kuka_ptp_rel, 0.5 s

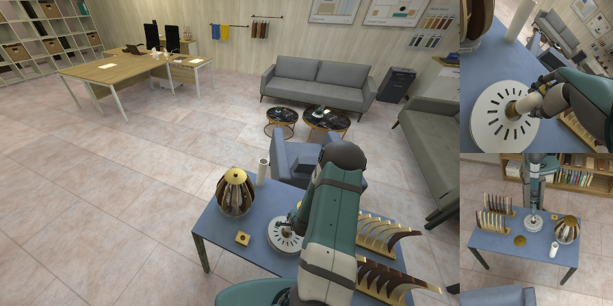R joints 26 54 131 -43 0, 439 -166 948, 0 0 -100, 90 -44 0, 12, tips 1 28 124, 29 65 126, 6 44 69. Torso joints 861. Base. Camera 24 168 1820, 75 -4 -66, -6 -100 0

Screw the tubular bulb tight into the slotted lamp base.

PTP_REL {A1 0.02, A2 -0.01, A3 0.05, A4 -0.04, A5 -0.01}
GRIP(3.4)
SET_thumb({thumb_x 8.1, thumb_y 0.0, thumb_z -1.6})
SET_index({index_x -6.2, index_y 1.8, index_z 0.5})
